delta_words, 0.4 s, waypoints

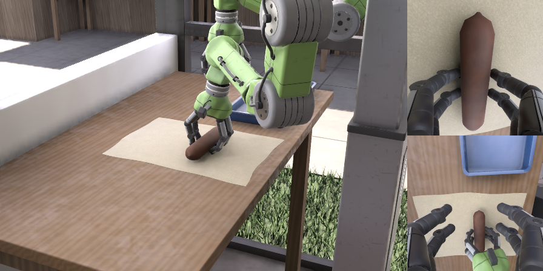R 62 421 1441, 0 100 0, 90 0 -44, 70, tips 18 -44 147, 18 43 147, -18 43 147, -18 -43 147. L 7 565 1298, -18 98 11, -89 -21 41, 42, tips 18 29 146, 18 -28 146, -18 -28 146, -18 29 146. Base. Camera 1406, 0 39 92, 100 0 0

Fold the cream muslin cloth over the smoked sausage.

R right 0 open 1t500500500i500501499m500501499r500499499 L right 0 open 18t500508500i500488500m500492500r500508500 B500500500
